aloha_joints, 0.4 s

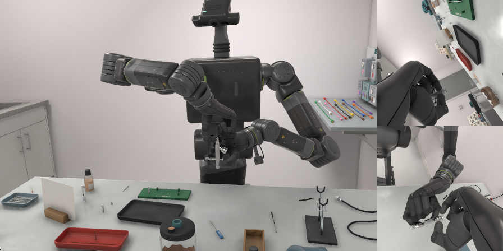R joints 105 24 -103 76 142 -79 -81, 441 -36 217, -2 2 -100, -59 80 3, 8, tips 17 30 107, 18 63 108, 7 44 73, -9 41 62, -21 39 58. L joints 27 25 -45 122 38 -39 -77, 446 -45 151, 91 -33 -24, 34 94 0, 0, tips 18 -35 106, 19 -55 108, 7 -45 63, -10 -43 56, -22 -42 51. Torso joints 368. Base. Camera 1378 -68 502, -97 -5 -24, -4 100 -4
[0.474, 0.443, -0.792, 2.128, 0.656, -0.679, -1.352, 0.00, 0.018, -0.035, 0.106, 0.019, -0.055, 0.108, 0.007, -0.045, 0.063, -0.010, -0.043, 0.056, -0.022, -0.042, 0.051, 1.830, 0.412, -1.793, 1.335, 2.487, -1.371, -1.406, 0.08, 0.017, 0.030, 0.107, 0.018, 0.063, 0.108, 0.007, 0.044, 0.073, -0.009, 0.041, 0.062, -0.021, 0.039, 0.058, 0.368, 0.000, 0.000, 0.000]

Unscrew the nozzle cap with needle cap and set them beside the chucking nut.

[0.474, 0.444, -0.792, 2.126, 0.657, -0.677, -1.353, 0.00, 0.019, -0.055, 0.094, 0.024, -0.034, 0.090, 0.007, -0.045, 0.063, -0.010, -0.042, 0.057, -0.022, -0.042, 0.051, 2.087, 0.590, -2.072, 1.774, 2.285, -0.679, -0.552, 0.09, 0.017, 0.031, 0.107, 0.018, 0.063, 0.107, 0.007, 0.043, 0.074, -0.010, 0.041, 0.064, -0.021, 0.039, 0.059, 0.369, 0.000, 0.000, 0.000]
